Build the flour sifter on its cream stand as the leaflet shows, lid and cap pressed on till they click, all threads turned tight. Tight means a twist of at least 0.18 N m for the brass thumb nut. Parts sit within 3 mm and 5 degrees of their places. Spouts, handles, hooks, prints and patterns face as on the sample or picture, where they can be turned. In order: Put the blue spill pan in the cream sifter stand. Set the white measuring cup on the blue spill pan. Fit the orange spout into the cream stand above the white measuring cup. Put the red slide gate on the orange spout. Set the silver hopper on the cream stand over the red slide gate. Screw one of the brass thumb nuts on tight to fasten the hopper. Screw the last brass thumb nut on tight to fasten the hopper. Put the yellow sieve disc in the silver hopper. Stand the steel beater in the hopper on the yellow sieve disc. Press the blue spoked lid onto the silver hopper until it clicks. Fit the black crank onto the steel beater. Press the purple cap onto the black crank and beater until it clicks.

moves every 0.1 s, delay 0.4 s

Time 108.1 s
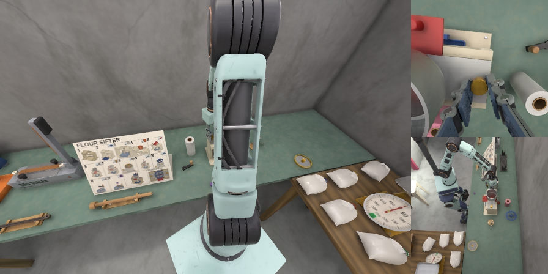C547 R508638380499600501416500446024e511511312

hold
hold
hold
R500493500
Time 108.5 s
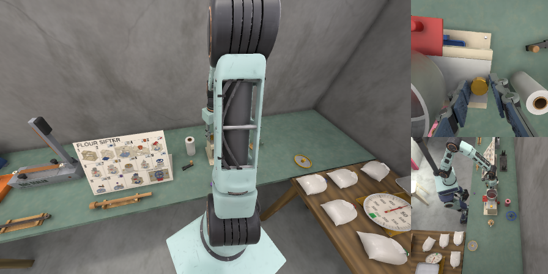C547 R508638380499600501415500447034e511511312

R500484500
R500470499
R501457499499499500500
R503446500
R506442499500498500500
R515448498500497500500
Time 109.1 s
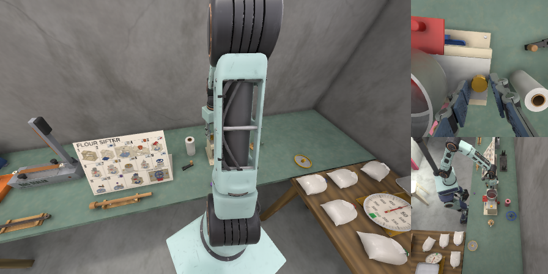C547 R508634380499600501415500447034e511510310

R526460497499497499500
R539479496499497500500
R549496495499496500500
R555511494499497500500e515501504
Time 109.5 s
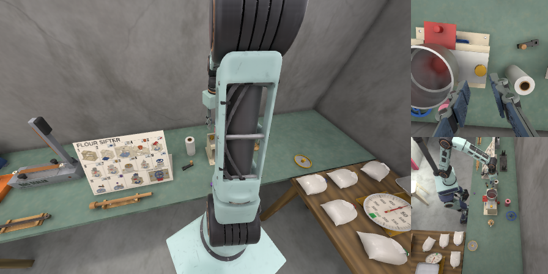C547 R509613380499600501416500446034e511506299

R556521495500498500510
R556526494500498499500
R555527494500497499500
R556528494500497499500
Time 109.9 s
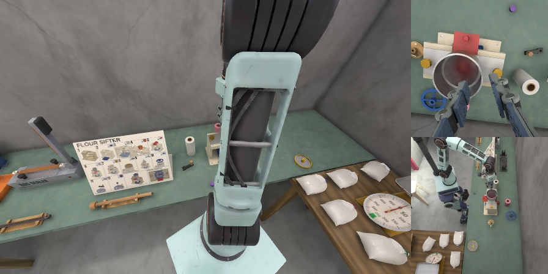C547 R525602378499600501419500442034e514504295

R556527495500498499500
R557526495500498499500
R556526495501498499500
R556526495501497500500
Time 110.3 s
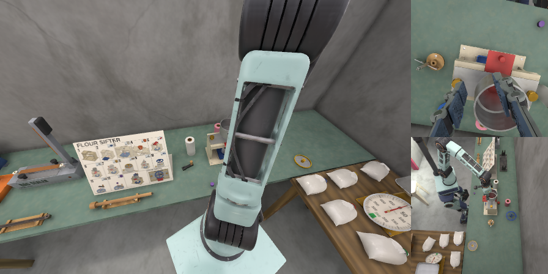C547 R550612375500600500421500438044e522506300

R555525495500497499500
R556526495500498499500
R555526495500498499500e536523513
R557526495501498499500
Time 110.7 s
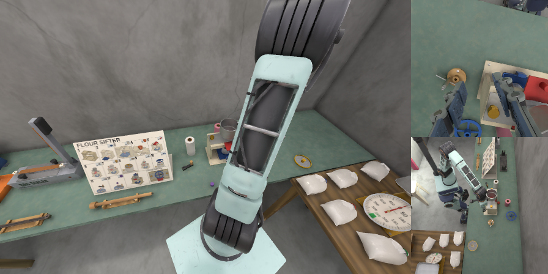C547 R575624373500600500423500436044e532512309

R557526495501498499500
R556526496500497499500
R555526496500497499500
R556526495501498499500
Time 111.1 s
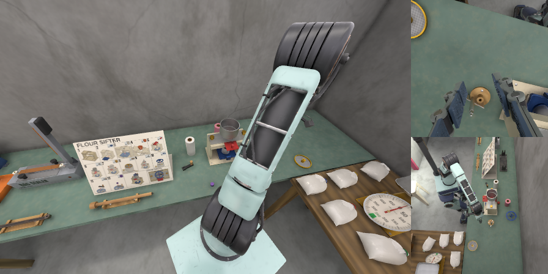C547 R599635370500600499426499433044e546521316

R554525496501498499500
R550524496
R543522497500499499500
R529519498
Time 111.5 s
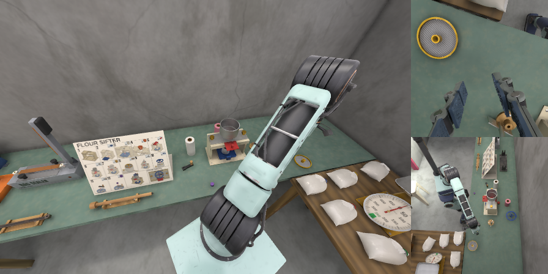C547 R624647368500600499429499430044e563536321

R516518499
R507516501501500499500
R504514501
R501509500
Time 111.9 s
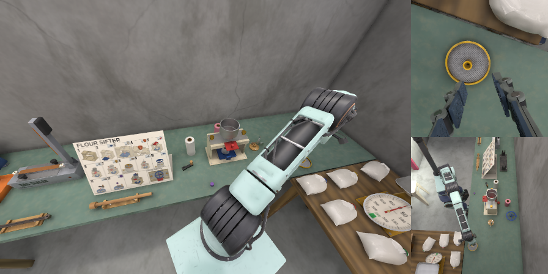C547 R645658366500600499431499428044e577555322

R500503500
hold
hold
R500504500
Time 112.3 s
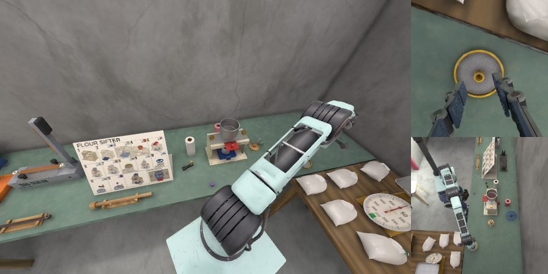C547 R650665366500600500431500428044e580563322

R500509500
R501517500
R501521500
R500519500
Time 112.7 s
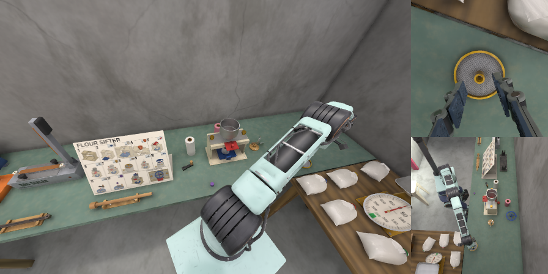C547 R650666365501600500431500428044e580563322

R500512500
R500506500
hold
hold
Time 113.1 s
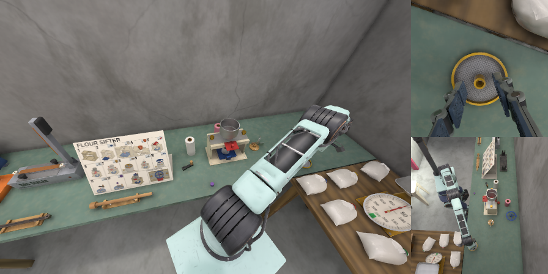C547 R650672365500600500431500428044e581567323

R500500500500499500463
hold
R500500500500500500500
hold
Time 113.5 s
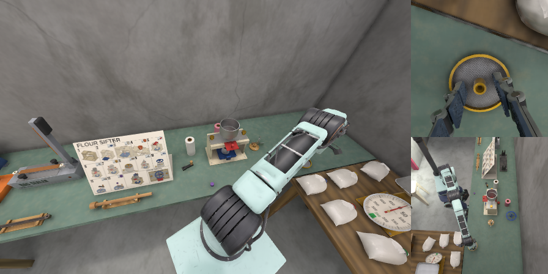C547 R650675365501600500431500428044e582569323

hold
hold
hold
hold
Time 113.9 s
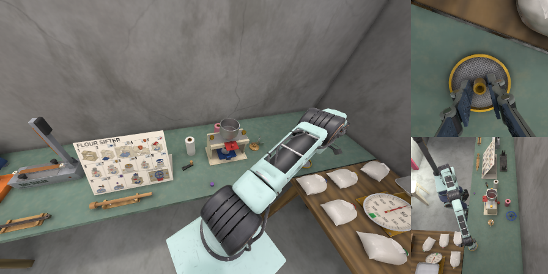C547 R650676365501600500431500427019e582569323

R500493501
R498484501
R489472502
R478464503
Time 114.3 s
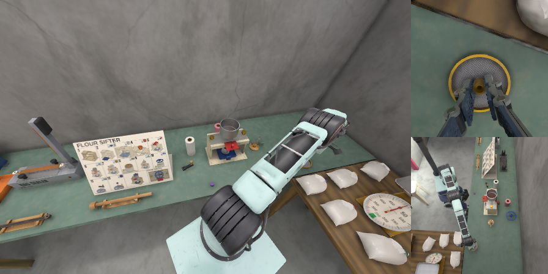C547 R650676365501600500431500428018e582569323

R465462505500499500500e477453498
R455464507499498501500e472453497
R449465508499498501500
R448465508499498501500
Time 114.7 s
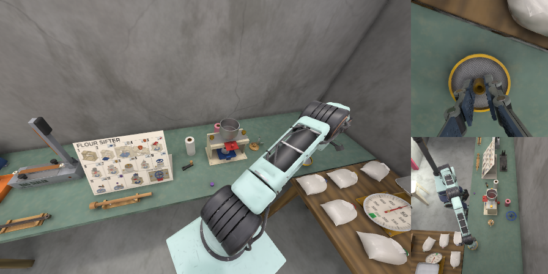C547 R647667366501600500431501428017e580563323

R449466508499498501500
R448465508499498501500
R447465508500498501500
R449467508500498501500
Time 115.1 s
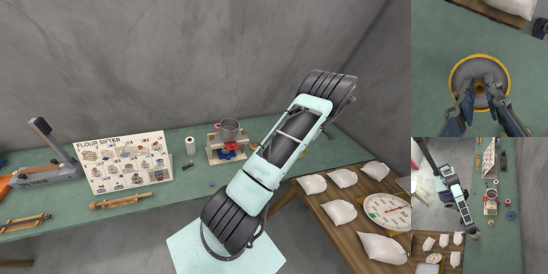C547 R628651369501600500433501426017e567542322

R448467508499498501500
R447468508499498501500
R448469508
R447468509500498501500
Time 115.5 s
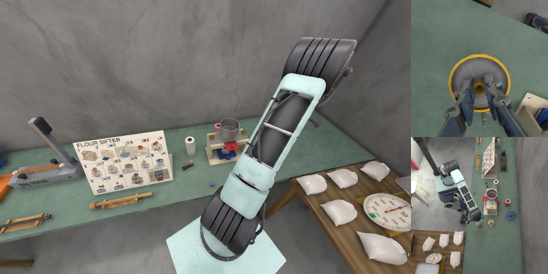C547 R605636373501600501435501424017e551526318

R447469509e477485483
R446470509499498501500
R446472508499498501500
R445472509500498501500
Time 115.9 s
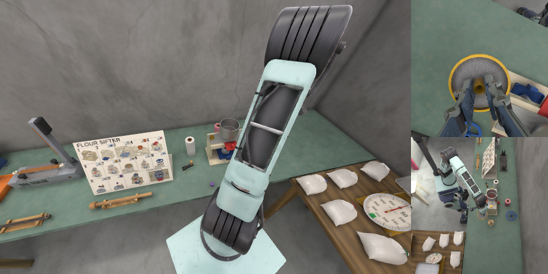C547 R582622377501600500437501422017e537515312

R447473508500498500500
R449475508500498500500
R456485508500498501500
R466499506500498501500
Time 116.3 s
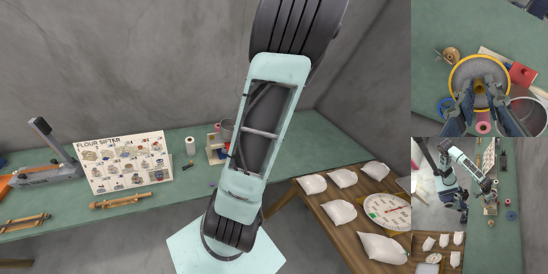C547 R558609380501600500439500420017e526509305

R478515504
R485525502
R492524502
R497518500500499500500
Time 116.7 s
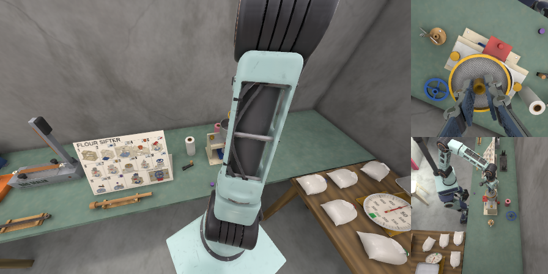C547 R538600384501600501442501419017e519506301

R500510500
hold
hold
hold
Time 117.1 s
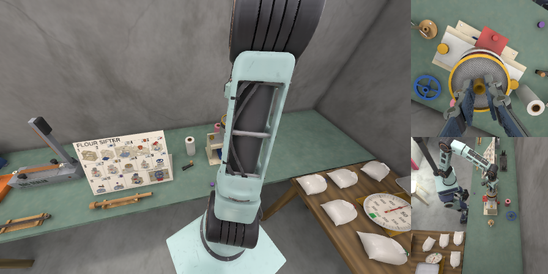C547 R532610385500600500442500418017e518507303

R500503500
R499507500
R499510500
R500511500
R500515500
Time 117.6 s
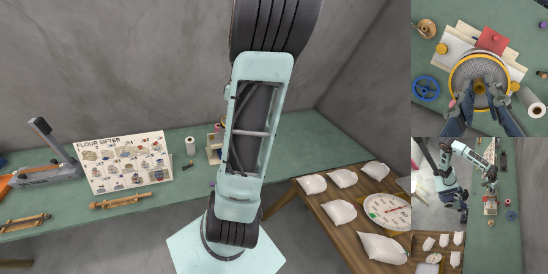C547 R532611385500600500443500418017e518508304

R500518500
R500521500
R500522500
R500519500e505504507
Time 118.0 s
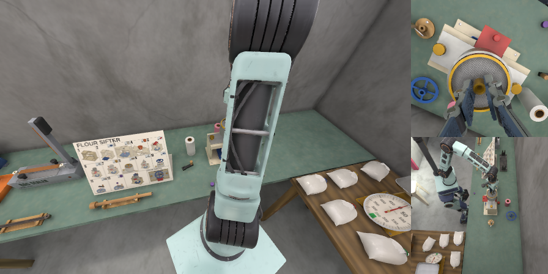C547 R532616385500600500443500418017e518508306

R500512500
hold
hold
R500500500
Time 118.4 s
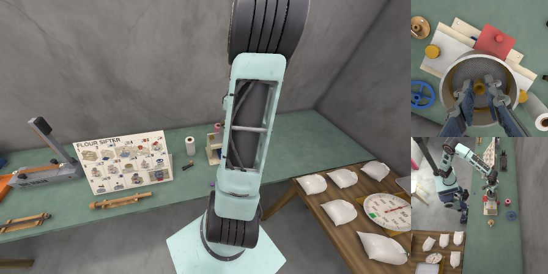C547 R532625385500600500443500418017e518510310

hold
R500500500500500500513
R500500500
hold
hold
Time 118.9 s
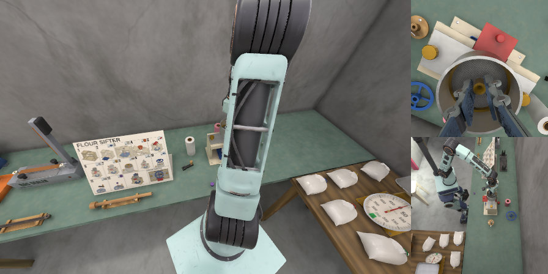C547 R532627385500600500443501418017e520511311

hold
hold
R500494500
R500486500500499500500
